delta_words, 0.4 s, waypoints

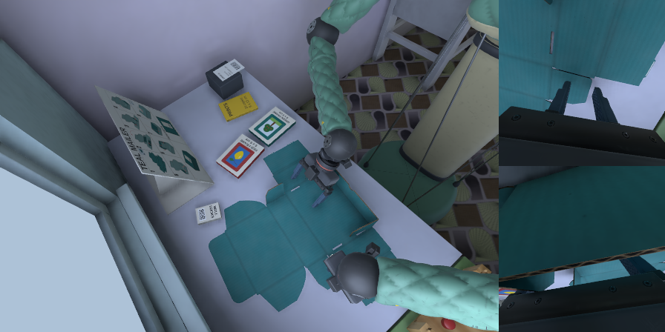R 83 821 361, -44 87 -25, 49 0 -87, 110. L 142 810 90, -5 99 9, 48 11 -87, 40. Base. Camera 839, -11 87 49, 99 12 0

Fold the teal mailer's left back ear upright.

R right 1 down 15 tipaway 0 open 1 L left 3 down 11 near 2 tipaway 0 B500500500
